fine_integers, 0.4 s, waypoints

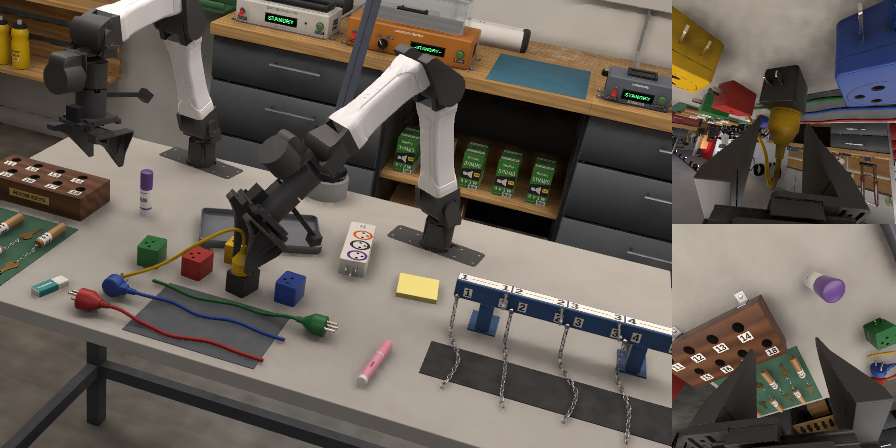R 398 -290 122, 9 4 -100, 4 100 5, 75. L 471 91 62, 58 -42 -70, 59 81 0, 54. Camera 1614 781 819, -81 -37 -45, -47 87 13
39776,-29050,12218,568,30548,698,7500,47104,9074,6154,7310,22563,-3031,5437

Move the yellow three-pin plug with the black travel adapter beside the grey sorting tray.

39781,-29046,12222,566,30547,698,7500,47579,8905,6030,7250,22474,-3031,2462
